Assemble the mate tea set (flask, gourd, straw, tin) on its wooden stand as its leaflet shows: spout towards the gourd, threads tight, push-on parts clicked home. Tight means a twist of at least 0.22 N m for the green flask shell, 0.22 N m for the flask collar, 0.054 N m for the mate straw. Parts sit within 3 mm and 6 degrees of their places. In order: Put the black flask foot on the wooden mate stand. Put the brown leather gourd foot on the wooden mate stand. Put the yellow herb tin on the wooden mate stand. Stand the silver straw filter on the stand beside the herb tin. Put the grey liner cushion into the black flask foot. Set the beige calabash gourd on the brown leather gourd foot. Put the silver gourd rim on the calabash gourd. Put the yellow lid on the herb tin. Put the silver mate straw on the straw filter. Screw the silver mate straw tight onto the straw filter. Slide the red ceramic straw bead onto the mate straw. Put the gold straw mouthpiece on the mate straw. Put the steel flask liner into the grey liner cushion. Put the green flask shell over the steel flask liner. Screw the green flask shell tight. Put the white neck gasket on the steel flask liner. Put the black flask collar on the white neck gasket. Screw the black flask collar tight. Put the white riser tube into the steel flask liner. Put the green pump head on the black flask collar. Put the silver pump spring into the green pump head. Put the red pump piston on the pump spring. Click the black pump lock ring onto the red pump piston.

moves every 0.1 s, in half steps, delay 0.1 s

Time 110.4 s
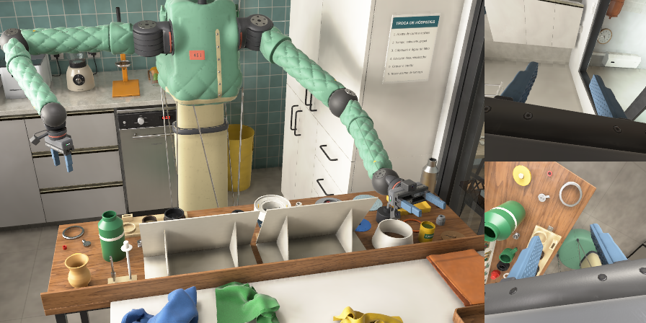C529 R333740675500600500421500561068e268648779 L638704553537487408593494537074e604693730

hold
hold
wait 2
L500494507
L500492510
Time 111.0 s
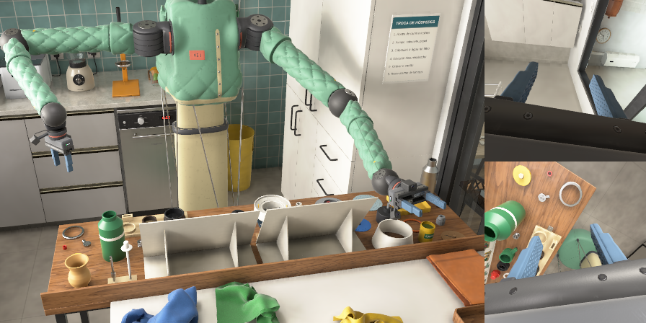C529 R333740675500600500421500561068e268648779 L638704553537487408592494538074e604693730

hold
hold
hold
L500494507
L503488505498498501500
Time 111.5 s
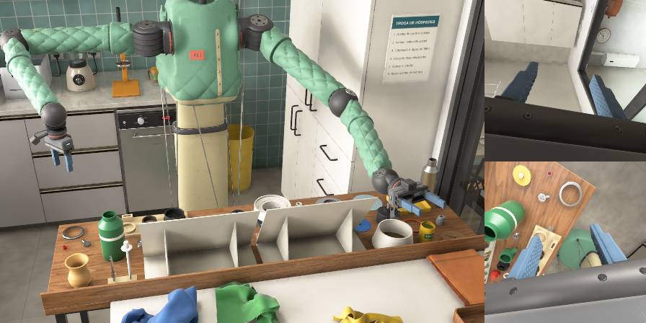C529 R333740675500600500421500561068e268648779 L638704553537487408592494538074e604693730

L509476506495496503500
L513460505492494506500
L520444508489492508500
L528430509484490511500
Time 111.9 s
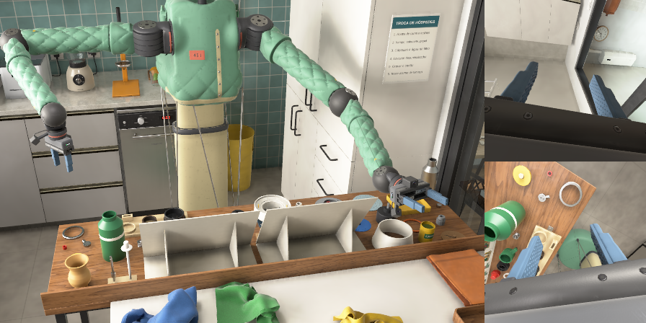C529 R333740675500600500421500561068e268648779 L640698553540484410591498541074e604692729

L535422512480486514500e468488471
L543410516478482518500e464488466
L549402522476480522500e466484465
L557396529474478523500e468476464
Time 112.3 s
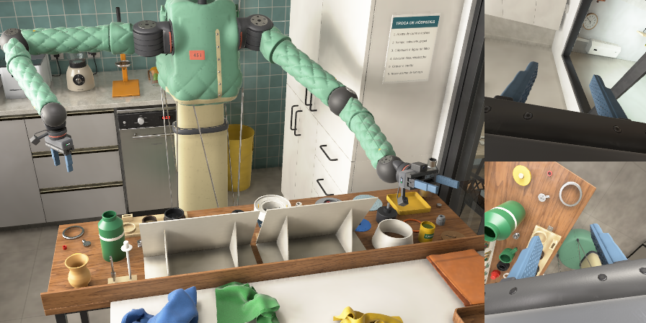C529 R333740675500600500421500561068e268648779 L648681555552477418586515550074e602690727

L561398535473476524500e466472462
L573396544471474528500e465468461
L578402553469472532500e465466461
L581412560468470535500e464462462
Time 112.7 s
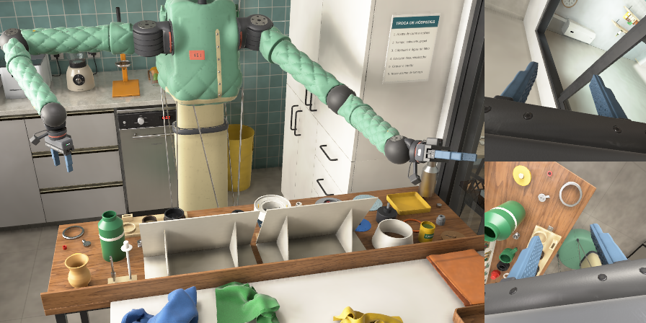C529 R333740675500600500421500561068e268648779 L662660562569474433571541558074e600686723

L583422569469468539500e464460459
L584434575468468542500e464458462
L578456577471468542500e465456464
L578472580472468547500e465452464
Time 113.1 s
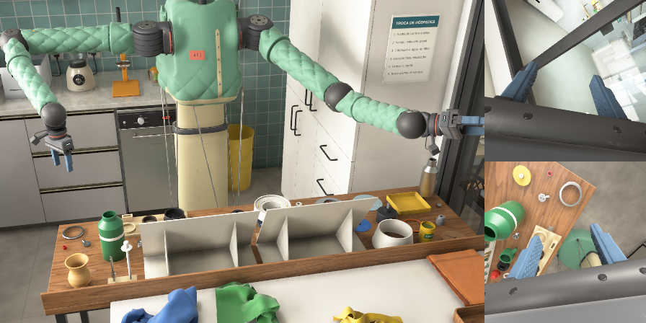C529 R333740675500600500421500561068e268648779 L679645575588483456542570557074e596681719

L571488580474468550500e466448465
L561504580476470553500e469450466
L547520574479472554500e471450469
L535534568480474555500e471448469
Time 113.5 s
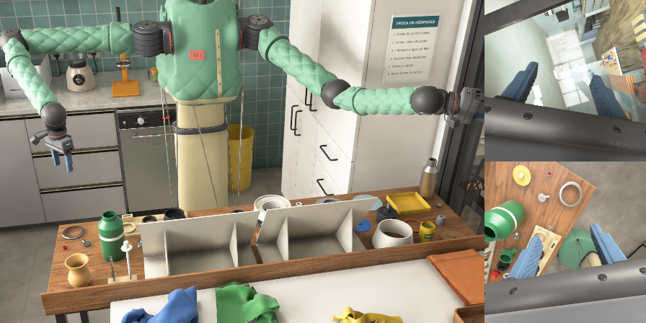C529 R333740675500600500421500561068e268648779 L693644592596512477500588547074e592677715

L522544560483476556500e476444473
L508552553484478557500e477444474
L497558548487480558500e480446478
L483562539488484557500e482448478
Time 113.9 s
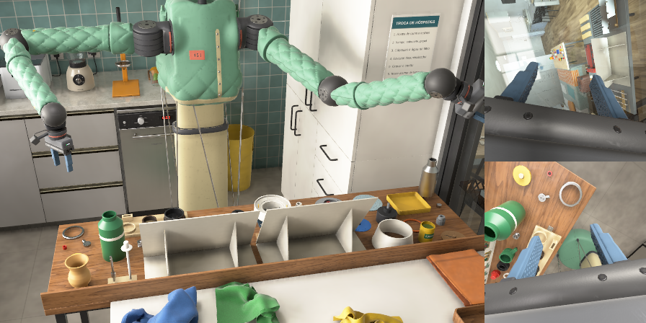C529 R333740675500600500421500561068e268648779 L697654603587548488457584532074e588672712

L472560529490486556500e486446483
L463558524492490555500e486448483
L457556518492492552500e492452486
L452546512494494548500e496450491
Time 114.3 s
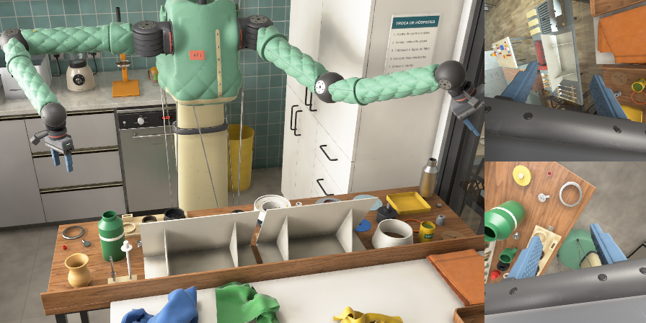C529 R333740675500600500421500561068e268648779 L691668608562578490425562522074e584667709

L448544509496496547500e497452492
L447538508497498544500e498456494
L447530505496500539500e499460496
L451524503497500534500e502464499
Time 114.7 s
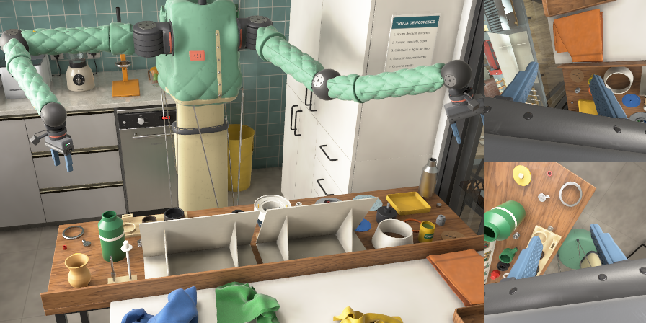C529 R333740675500600500421500561068e268648779 L680677609534593488408535518074e581664706

L456518504496500529500e505466497
L462516502498502526500
L467510501498502521500
L473508504499502516500
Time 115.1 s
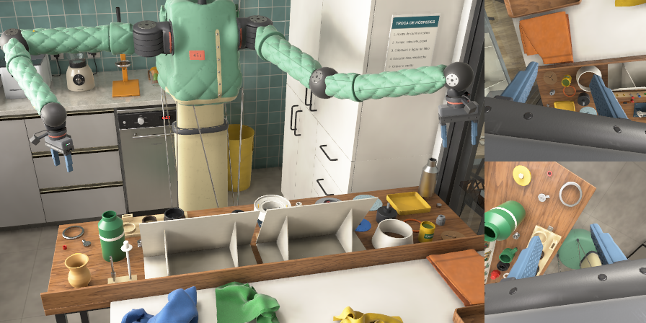C529 R333740675500600500421500561068e268648779 L670681608513598486403516519074e580662705

L482506505499502513500
L491500504
hold
hold
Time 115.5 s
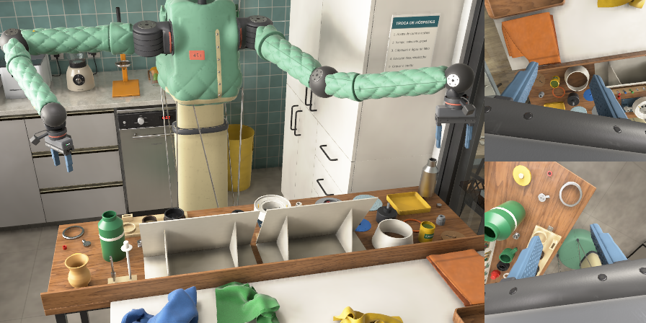C529 R333740675500600500421500561068e268648779 L667682608506599485402509520074e579661705

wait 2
L502500506
hold
L502500506
hold
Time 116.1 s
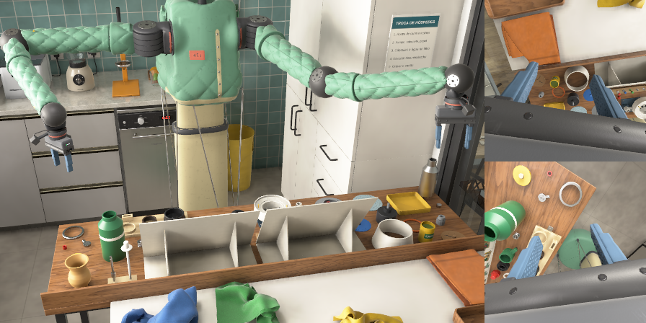C529 R333740675500600500421500561068e268648779 L667683608506599485402509520074e579662705

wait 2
L506512523
L514532541501498502500
L521560551504498502500e501544509
L524582559504498502500e501558509
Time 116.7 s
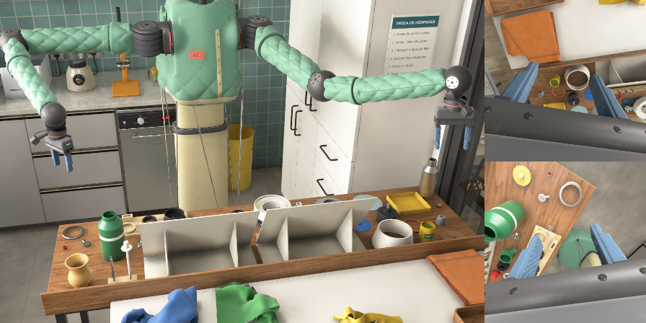C529 R333740675500600500421500561068e268648779 L669687613506599486402509519074e578670706

L522596560504498502500e499568513
L523596557504498502500
L522592556504498502500
L520592557504498502500
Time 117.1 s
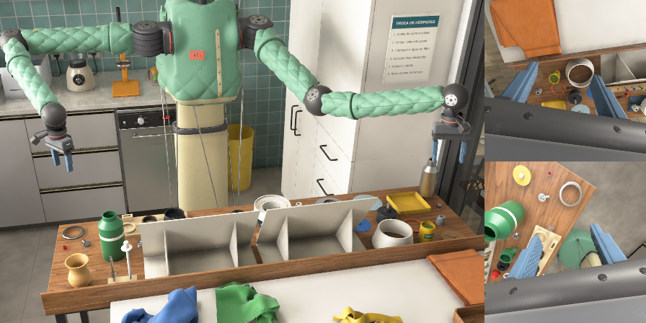C529 R333740675500600500421500561068e268648779 L673708624504599488402506518074e576687709

L520596557504498502500
L520596557
L522596556503498500500e508548521
L522596556506498501500
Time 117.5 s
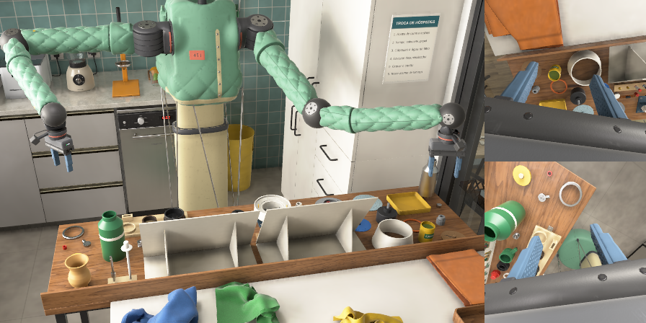C529 R333740675500600500421500561068e268648779 L677728636503600491402505517074e576701715

L521594554506498501500
L520596557504498502500
L522594556504498502500
L522594556
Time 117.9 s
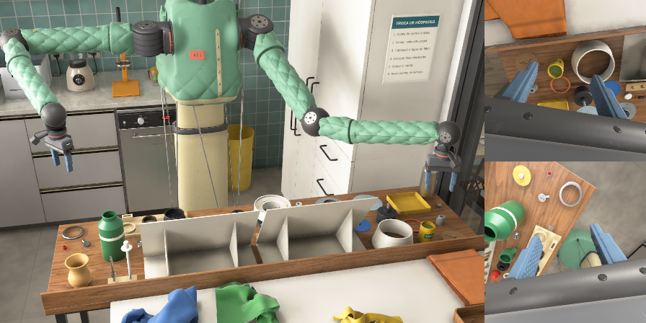C529 R333740675500600500421500561068e268648779 L682749647502600494401503515074e577713721

L521594554503498500500
L519598555504498502500e516530530
L519594552504498502500e519524528
L519594552503498500500e522526531
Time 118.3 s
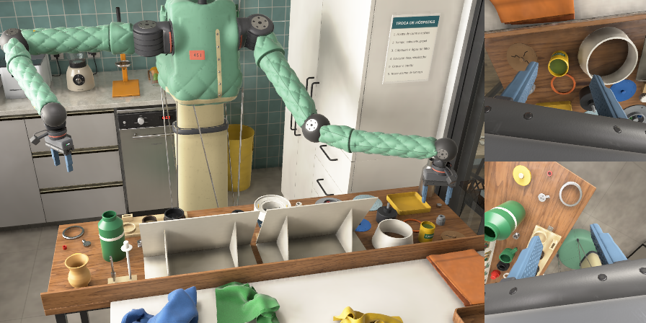C529 R333740675500600500421500561068e268648779 L686770658501600497401501514074e579721728

L518596551503498500500e526524533
L517590545503498500500
L513574532
L509548520501500502500
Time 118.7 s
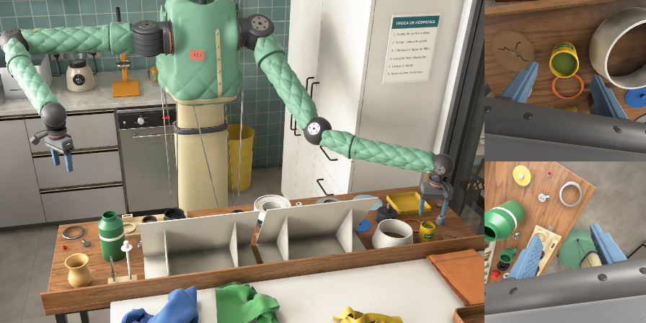C529 R333740675500600500421500561068e268648779 L689791667500600499401500513074e582727735

L502526510
hold
hold
hold
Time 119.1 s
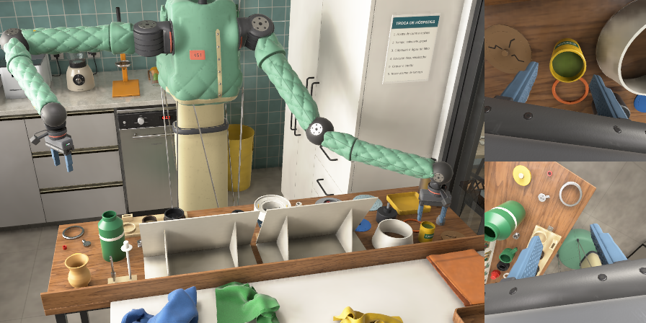C529 R333740675500600500421500561068e268648779 L690796669500600500401500513074e584728736

hold
hold
L501498502
L500498500
hold
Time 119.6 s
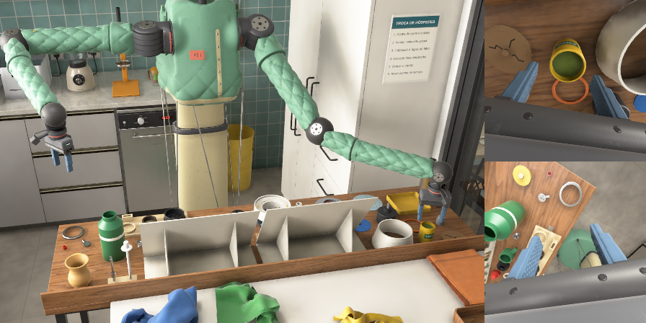C529 R333740675500600500421500561068e268648779 L690796669500600500401500513074e584727736

L501498502
hold
hold
L497520502502500499500
L494542502
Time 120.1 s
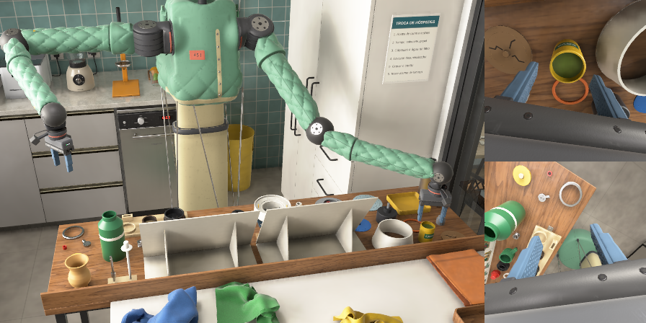C529 R333740675500600500421500561068e268648779 L690796668500600500401500513074e584727737

L497550502
L502544503
L501532504
L498522504
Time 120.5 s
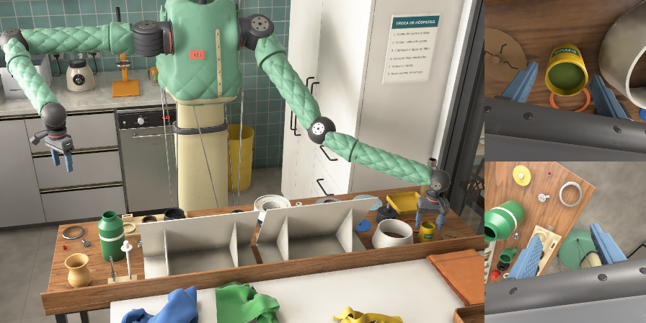C529 R333740675500600500421500561068e268648779 L689806668500600501401500513074e587727739

L500508503
L500502503
hold
L500498503500500500475
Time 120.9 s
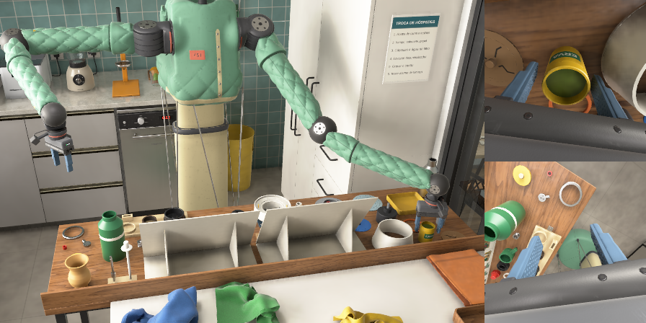C529 R333740675500600500421500561068e268648779 L689808668500600501401500513074e587728739

hold
hold
hold
hold
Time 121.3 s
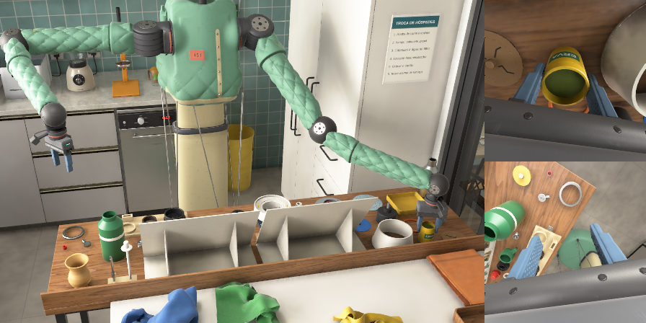C529 R333740675500600500421500561068e268648779 L689808668500600501401500513056e587727739

hold
hold
L500498503498500501490
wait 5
L500466500500500500500
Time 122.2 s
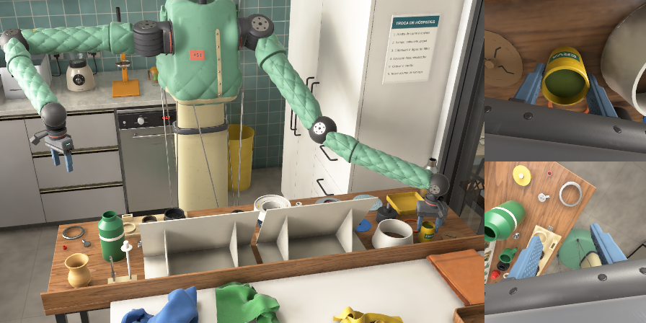C529 R333740675500600500421500561068e268648778 L689808668500600500401500513055e587727739

L501432494
L501404484500502500500e491470470
L500396478
L498392472500502500500
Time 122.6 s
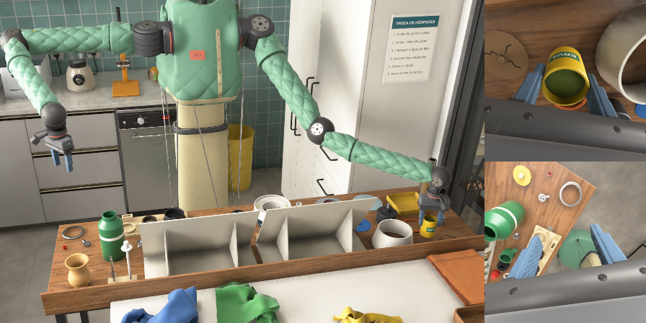C529 R333740675500600500421500561068e268648779 L689794666500600500401500514055e583725734

L499394471500504500500
R502496503 L501394470
L502394472500502500500
L501392470500502500500e512440468
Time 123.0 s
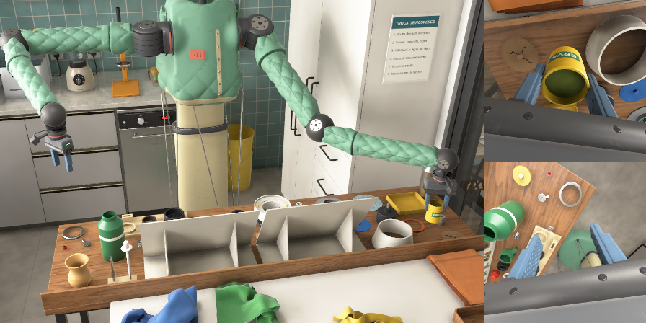C529 R333740675500600500421500561068e268648779 L689771659501600500401501516055e583717728

L499396471500504503500e514434468
L498394470
L498394470500502500500
L498398470500502500500
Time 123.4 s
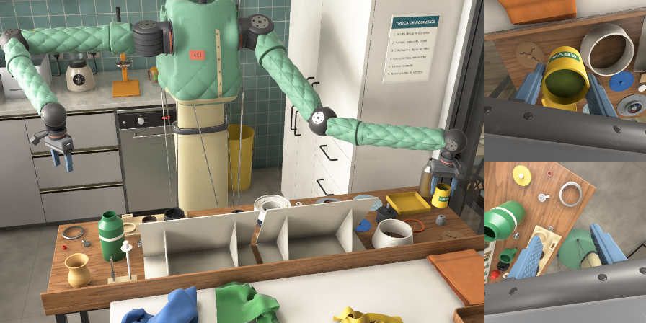C529 R333740675500600500421500561068e268648779 L688749652500600500402500518055e585706722

L499408471500504500500
L500430476
L500458483
L501480492
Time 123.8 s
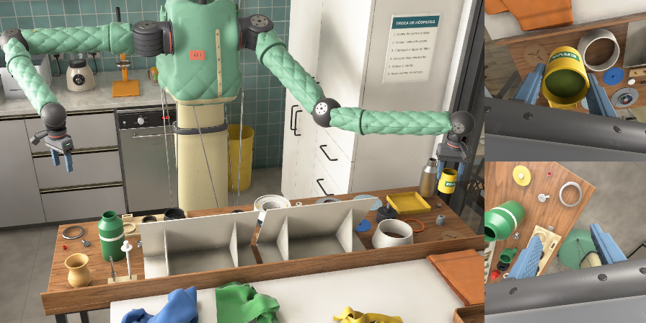C529 R333740675500600500421500561068e268648779 L688732645500600501402500520055e587696719

hold
hold
hold
hold
hold
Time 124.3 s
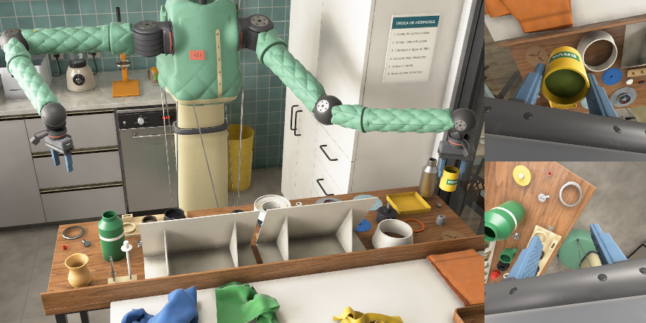C529 R333740675500600500421500561068e268648779 L688731644500600500402500520055e587696719

L499498506
hold
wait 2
L501496502
L499494498
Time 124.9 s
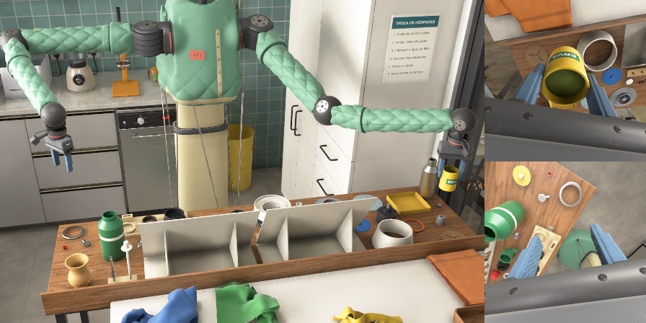C529 R333740675500600500421500561068e268648779 L688731645500600500402500520055e587696718

L493488490500502500500
L486482480498504501500
L479476470498504501500e509470496
L471470462500504500500e514468495
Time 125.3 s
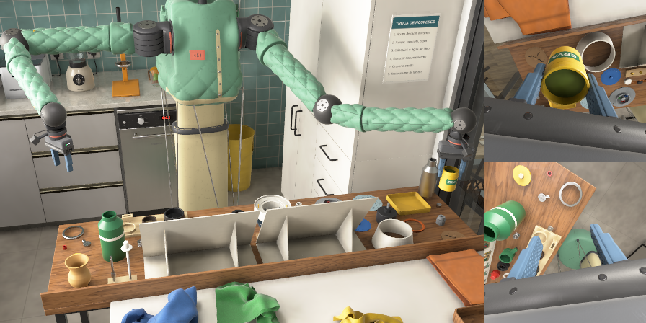C529 R333740675500600500421500561068e268648779 L686729641500600500402500521055e587693717

L466468455500506500500e513462494
L458464447498508501500e511456492
L449460441498510501500e509452489
L439456433500510500500e507444485
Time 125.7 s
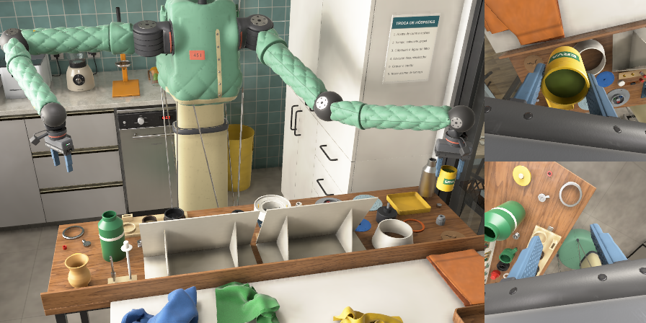C529 R333740675500600500421500561068e268648779 L677722630500600500404500526055e587688715

L428456428500512500500e503440483
L420456427498512501500e499436481
L407456423498514501500e491432477
L398462425498514501500e484432474
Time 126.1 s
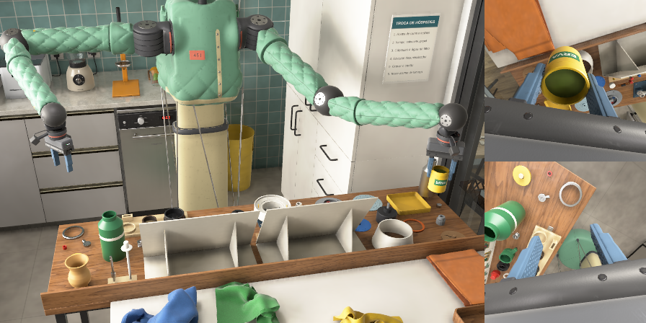C529 R333740675500600500421500561068e268648779 L661713613500600501406500535055e585680711

L387466425498516501500e478432472
L378470427498516501500e468432471
L373476433498516501500e463434468
L362484435498518501500e457440467
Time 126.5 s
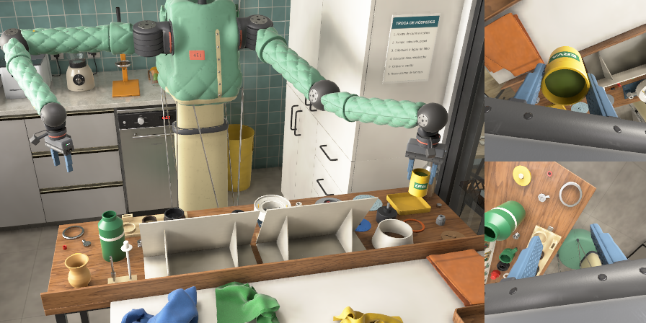C529 R333740675500600500421500561068e268648779 L636707596501600501411500545055e577674706

L358490443498518501500e451448468
Re503508481 L355498450500518503500e443454471
L353504457500518503500e439464472
L358514468498516501500e446482475
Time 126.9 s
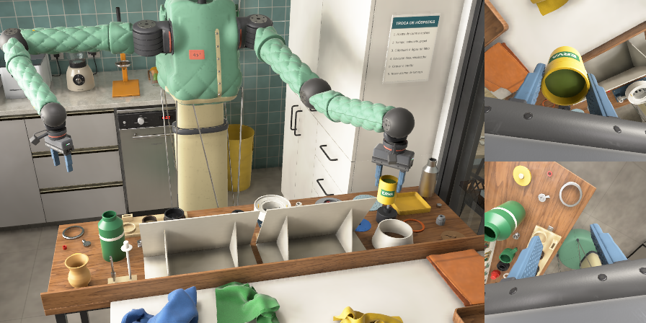C529 R333741675500600500421500561068e268648779 L606706582501600501418500557055e568673702

L354518473498516501500e445486480
L364526483500516503500e447490483
L373530489498514504500e451496483
L377536495497512502500e456504487
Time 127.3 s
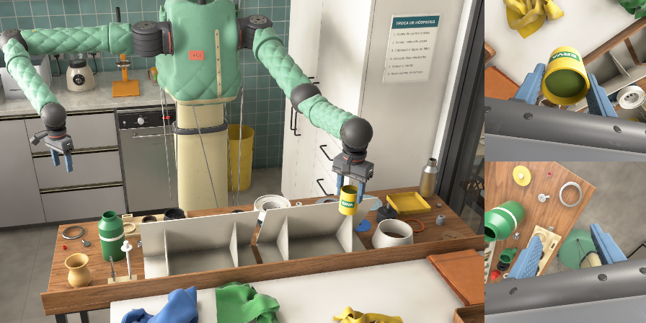C529 R333740675500600500421500561068e268648779 L576711576501600501425500566055e561679701

Re503508481 L386538501498512501500e461502486
L401536505500510503500e463500489
L412538510500508503500e468502488
L420534512500508503500e469498490
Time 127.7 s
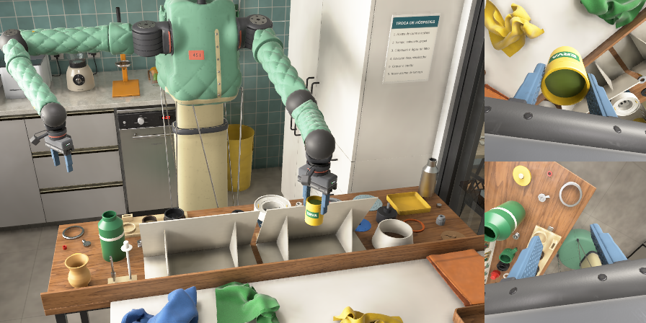C529 R333740675500600500421500561068e268648779 L552721575501600500430500572055e558685702

L431532514e472498491
L444528515498504501500e474498491
L456524514498504501500e476496490
L466516511e475490488
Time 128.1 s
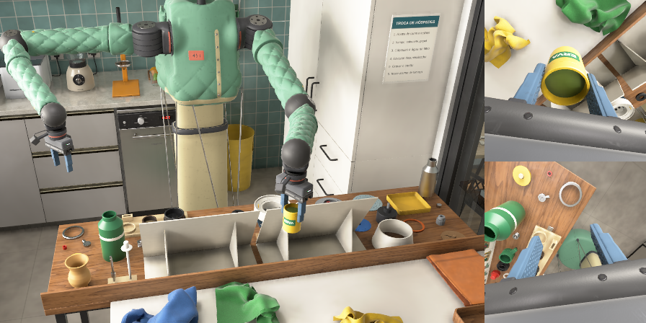C529 R333740675500600500421500561068e268648779 L538728577501600500433501575055e558689703

L476512512501502502500e472488488
L486504508
L493500505
hold
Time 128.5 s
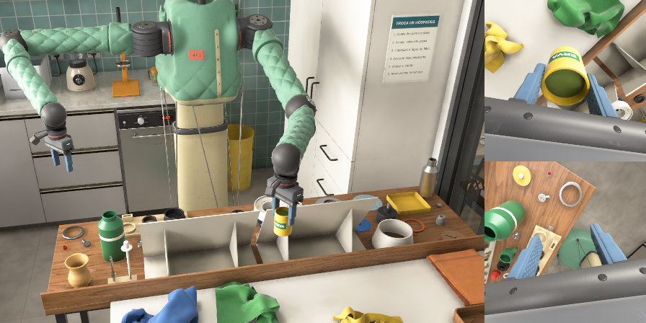C529 R333740675500600500421500561068e268648779 L533731578500600500434500575055e558689703

hold
L492480513
L479466522500496500500
L451470539500492500500
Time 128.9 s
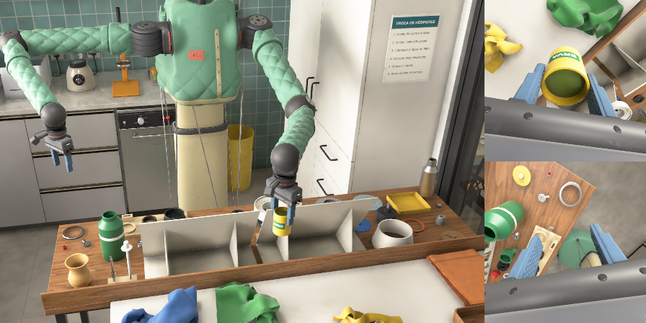C529 R333740675500600500421500561068e268648779 L532729579500600500434500575055e559690704

L427486556500490500500
L415500564500490500500
L412506566501488502500
L414512565501488502500
